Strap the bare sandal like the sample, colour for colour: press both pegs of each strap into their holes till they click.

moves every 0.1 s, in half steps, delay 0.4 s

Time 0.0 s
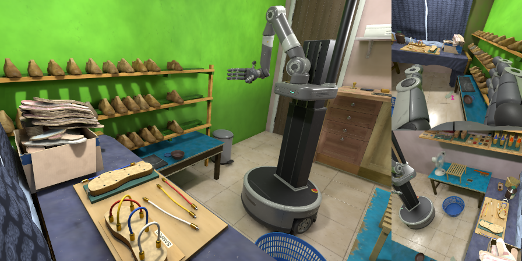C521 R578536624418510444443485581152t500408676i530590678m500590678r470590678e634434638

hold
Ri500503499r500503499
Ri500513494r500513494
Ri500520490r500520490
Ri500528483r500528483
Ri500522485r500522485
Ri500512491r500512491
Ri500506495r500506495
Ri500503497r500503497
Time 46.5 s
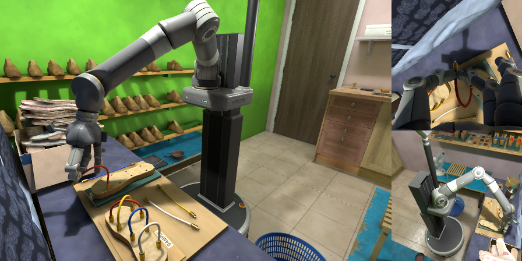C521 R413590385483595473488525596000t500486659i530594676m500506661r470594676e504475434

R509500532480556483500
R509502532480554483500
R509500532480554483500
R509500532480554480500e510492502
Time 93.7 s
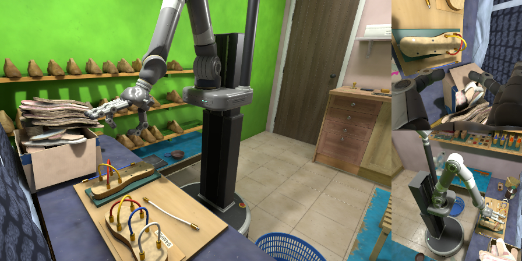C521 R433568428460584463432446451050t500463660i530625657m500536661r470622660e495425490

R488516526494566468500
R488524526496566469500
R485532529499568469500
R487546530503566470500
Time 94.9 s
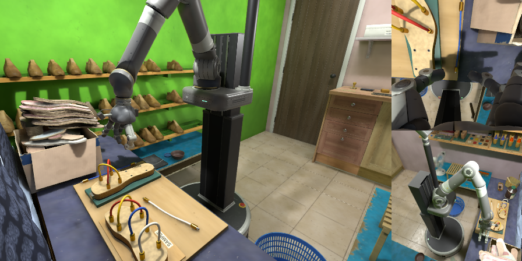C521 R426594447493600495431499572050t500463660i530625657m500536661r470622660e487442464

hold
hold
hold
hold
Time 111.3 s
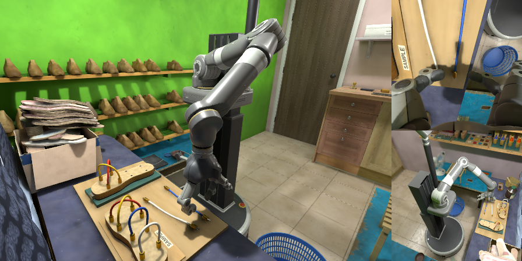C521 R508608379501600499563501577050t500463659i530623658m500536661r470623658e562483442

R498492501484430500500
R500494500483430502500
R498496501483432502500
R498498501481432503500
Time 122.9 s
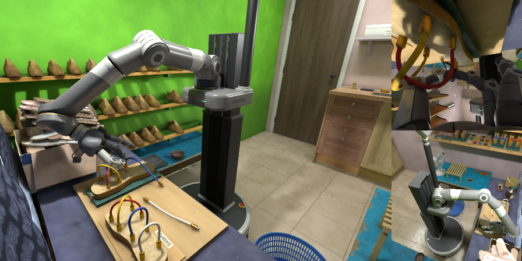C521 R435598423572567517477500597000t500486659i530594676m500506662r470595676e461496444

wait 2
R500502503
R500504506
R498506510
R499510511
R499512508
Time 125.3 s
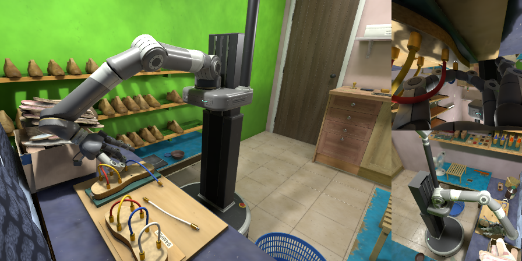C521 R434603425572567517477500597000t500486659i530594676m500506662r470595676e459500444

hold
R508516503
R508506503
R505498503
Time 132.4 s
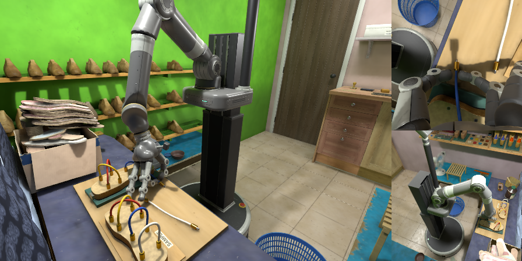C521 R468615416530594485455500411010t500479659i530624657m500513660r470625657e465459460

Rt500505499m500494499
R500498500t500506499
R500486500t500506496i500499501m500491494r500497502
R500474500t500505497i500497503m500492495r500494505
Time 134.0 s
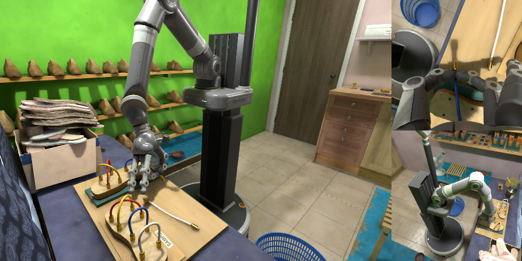C521 R468608416530594485455500411000t500485659i530613667m500507661r470611667e469453462

R493474501501496510500i500496502m500483489r500497502
R484458500502492520500t500511493i500496503
R479448500501488528500i500497502m500482488r500497501
R474456501503486534500t500512493i500497502m500481488r500497501
R470468502505484539500i500497502m500481487r500497501
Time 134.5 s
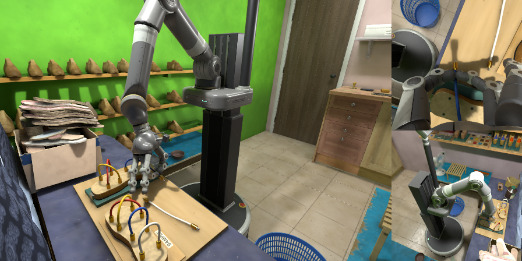C521 R468607416529595485456500410000t500485659i530608669m500507661r470607670e470452463

R467482499506482543500t500513492i500496502m500480486r500497502
R467490499508482543500m500479486
R469498501510482542500t500514491i500497502m500479485r500497502e598512460
R469502501510482542500i500497501m500478484e598522457
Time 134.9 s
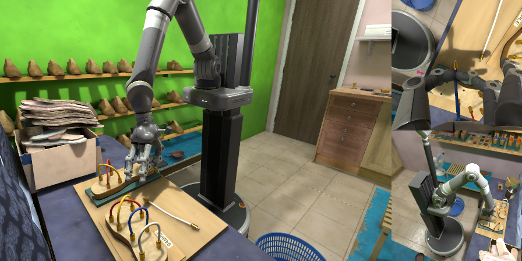C521 R463598417511599488464493407000t500485659i530604672m500507661r470603672e484443464

R467502502512484540500i500497501m500477484r500497501e608536453
R469504501512484540500i500497501r500497501e620550448
R470504499513484542500i500498501r500497501e630566448
R470504499514484541500t500515491i500498501e634582452
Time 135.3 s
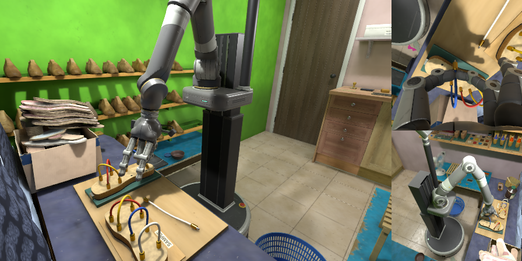C521 R455595417482598492480489403000t500485659i530600674m500507661r470600674e503442458

R474506501512488532500e613582462
R482508500508492525500r500499501e583570473
R489510499505496514500e551548482
R496510501502498506500e523528490
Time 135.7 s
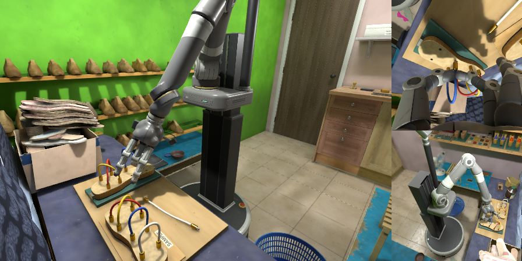C521 R448595417456590496495493400000t500485659i530596675m500507661r470596675e525451448

R498506501e509512495
Re504504499
R500502500
hold
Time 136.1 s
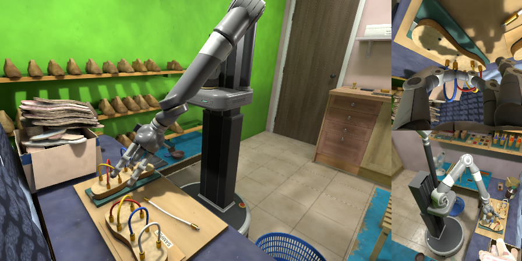C521 R443597417441581499502500400000t500486659i530595676m500507661r470595676e542465442

hold
R500502500
R500504497
R502508493
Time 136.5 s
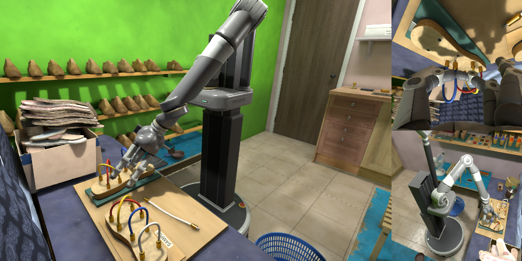C521 R443598417440580499502500400000t500486659i530595676m500507661r470595676e544466442

R502512493
R502512496
R500510497
R500510500
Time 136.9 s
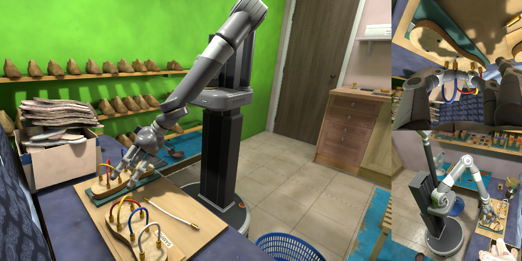C521 R443598417440580499502500400000t500486659i530595676m500507661r470595676e544467441

R500512500
R500510500
R498510501
hold
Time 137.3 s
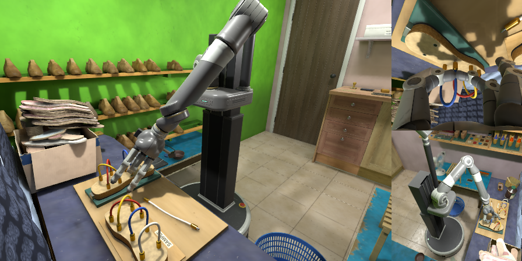C521 R444601416440580499502500400000t500486659i530595676m500507661r470595676e544469440

hold
hold
hold
hold
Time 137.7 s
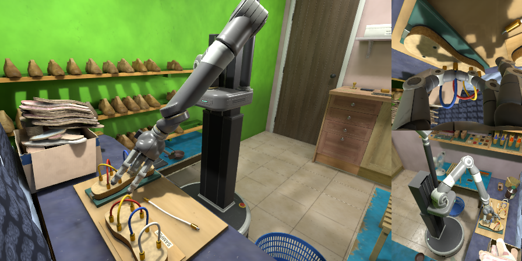C521 R444602416440580499502500400000t500486658i530595676m500507661r470595676e544470439

R497512500
R496516501
R496520501
R494524500
R496526498
R499526498
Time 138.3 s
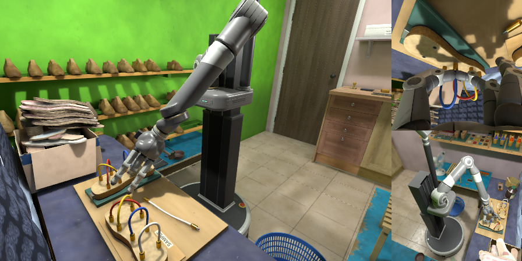C521 R443602416440580499502500400000t500486658i530595676m500507661r470595676e543471439

R499528498
hold
R499518498
R499508498
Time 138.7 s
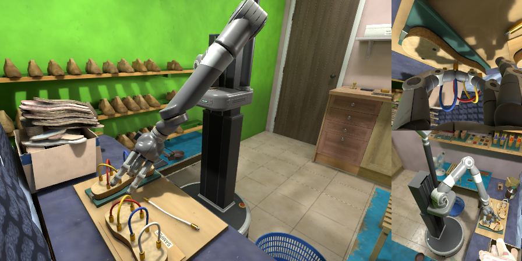C521 R443604416440580499502500400000t500486658i530595676m500507660r470595676e543472438

R500500500
R503494500
R503496500
hold
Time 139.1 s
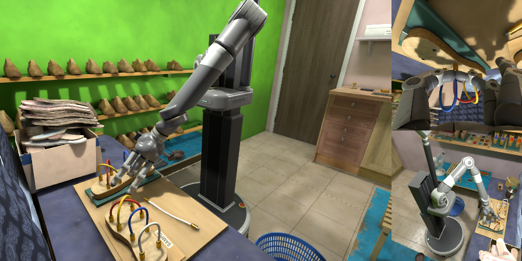C521 R443604416440580499502500400000t500485657i530595676m500506659r470595676e543472438

hold
hold
hold
R500498500t500511492i500502499m500481487r500503499
Rt500498497i500513493m500499495r500514492
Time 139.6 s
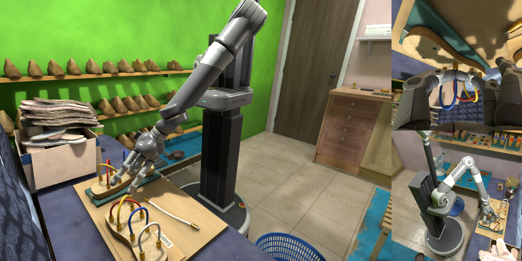C521 R443603416440580499502500400000t500486659i530595676m500507661r470595676e543471439

Rt500483500i500522487m500521500r500523486
R503496500t500477501i500521487m500529501r500520487
R508490501t500478502i500515489m500528502r500517487
R517486501t500488501i500511492m500515501r500510492
R523470501m500505500
R526452499497504500500
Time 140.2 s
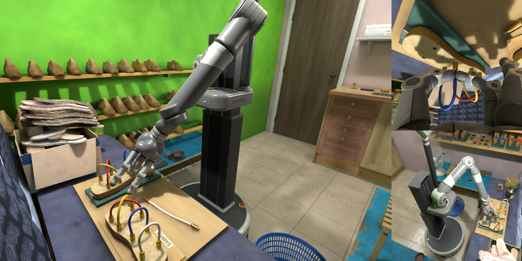C521 R443603416440580499502500400005t500482658i530606670m500510659r470607670e543471439

R523436490491514492500
R521432484484526485500
R514444480475544477500e439422540
R514460477469556471500
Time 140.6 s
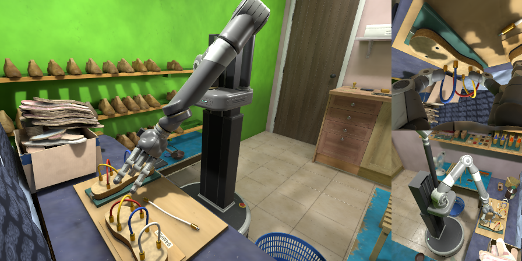C521 R447599416440580498503500400050t500463659i530624658m500536662r470624657e546468442

R514474477469562468500
R514482480471566470500
R514488480473568473500
R513492481478570474500
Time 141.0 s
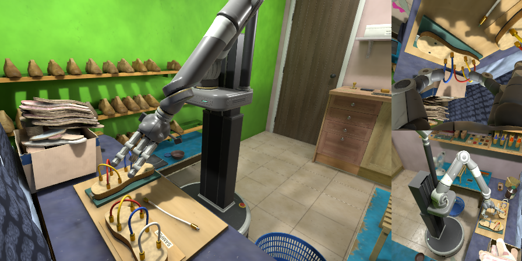C521 R452586413449586499482488402051t500462659i530625657m500536662r470625657e541452451

R513494481482570479500
R514496480484570482500
R515498481487570488500
R514500482489570494500
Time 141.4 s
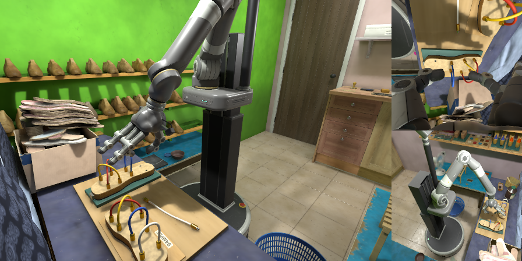C521 R455581408468595499434477428051t500462660i530625657m500536662r470625657e529445455

R514502482490570498500e541534477
R514502482491570502500
R515502481491570508500
R515504481491570514500
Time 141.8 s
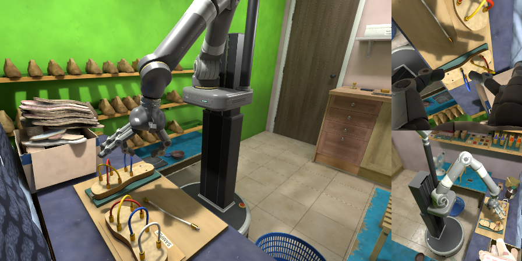C521 R459580404481598501404482477051t500462660i530625657m500536662r470625657e528447452

R517508483489570518500
R515510481489570523500
R515512481487568527500
R517518480485566532500
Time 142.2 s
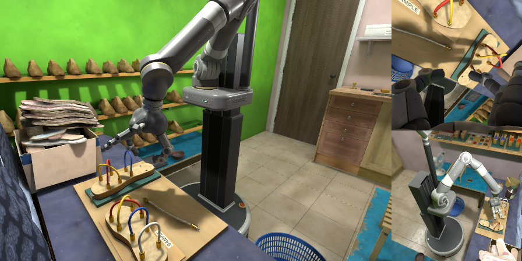C521 R462581400481598504407481532051t500462660i530625657m500536662r470625657e538455448

R515524481482564534500
R515530481481560536500
R515542481479554537500
R514554482479548537500
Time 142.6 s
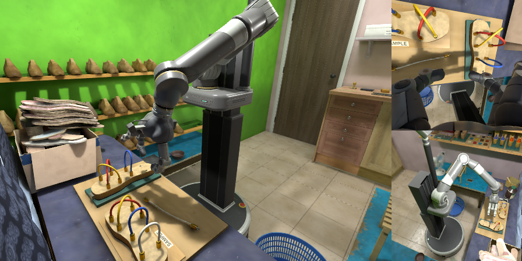C521 R465583396468594509441473576051t500462660i530625657m500536662r470625657e557472444

R512568484481538530500
R509584486486526520500e512614511
R506576492492514512500e500586506
R503556497e498546504
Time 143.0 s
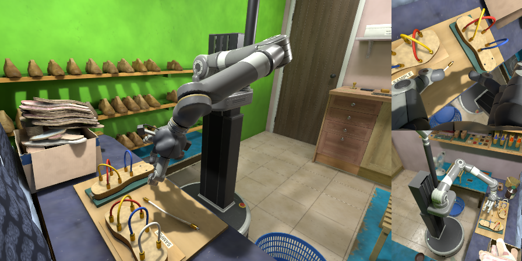C521 R468589392449585515490477597051t500462660i530625657m500536662r470625657e573500444

R502530499e498516501
Re498508501
R500502500
hold
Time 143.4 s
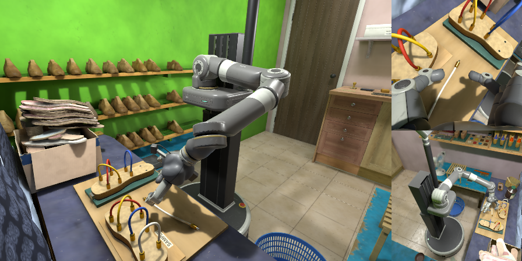C521 R470605389439577519515487598051t500462660i530625657m500536662r470625657e577525446

hold
hold
R493500504500502500500t500506498m500495498
R486506505500504500500
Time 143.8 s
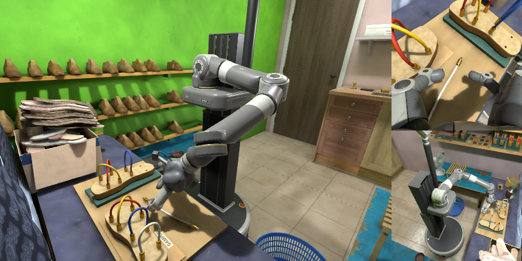C521 R471609389439577519514488598051t500462660i530625657m500536662r470625657e576528447

R480516507500504500500m500495499
R478526508498504501500t500502499m500495500
R483528507t500507500m500495500
R491526505m500495500
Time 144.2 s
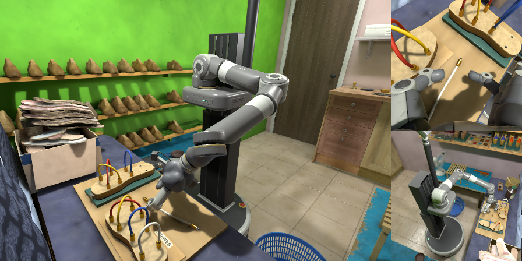C521 R470610389439577519515488598046t500464659i530625657m500534661r470625657e576528446

R497518503t500505500m500495500
R501510502t500503500m500495500
R501504502t500502500m500495500
Rt500502500m500495500
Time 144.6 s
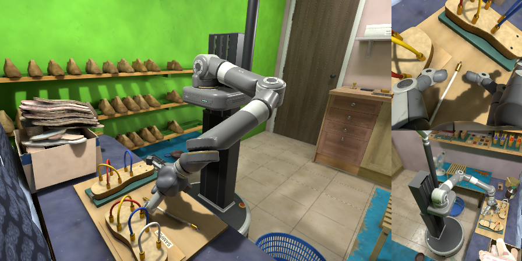C521 R466615391439577520518488598035t500470658i530625657m500528660r470625657e573532445

Rt500503500m500495500
Rt500504500m500495500
Rt500504500m500495500
Rt500504500m500495500
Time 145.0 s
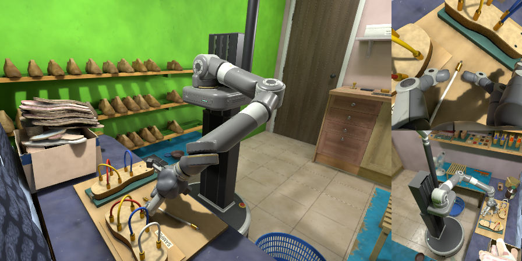C521 R466617391439577520518489598025t500473658i530625657m500522660r470625657e573533445

Rt500504499m500495500
Rt500504499m500495500
Rt500505499m500495500
Rt500504500m500495500
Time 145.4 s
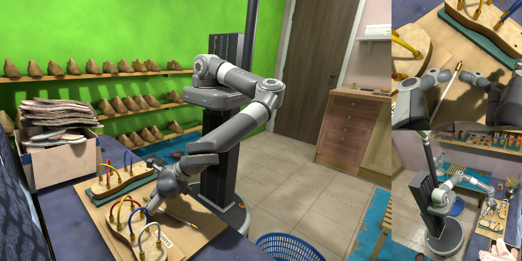C521 R466617391439577520517488598016t500477658i530625657m500516660r470625657e573533445

Rt500504500m500495500
Rt500504500m500497500
R500502500t500505500m500497500
R500498500t500505500m500495500
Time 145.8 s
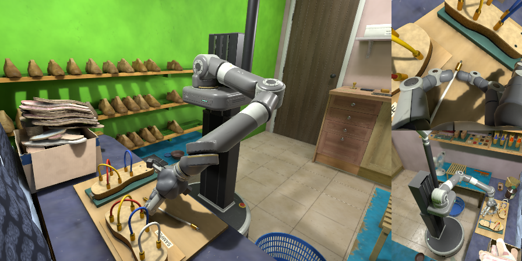C521 R466617391439577520517488598006t500481658i530625657m500510660r470625657e573533445

R500484497t500505500
R502468496t500505499
R503458495t500502498m500497498
R503454495t500507495i500496503m500489493r500497503
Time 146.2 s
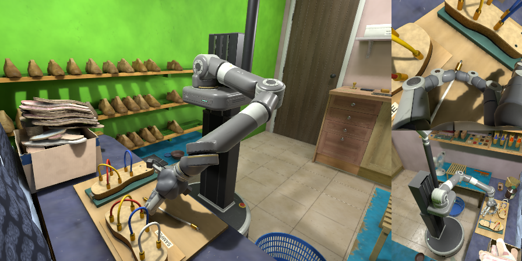C521 R466617391439577520517488598000t500486658i530625657m500507660r470625657e573533445

R503456495t500512492i500493506m500481487r500493506
R502462496t500515490i500493506m500476483r500493506
R500478497i500492506r500492506
Ri500492506r500492506
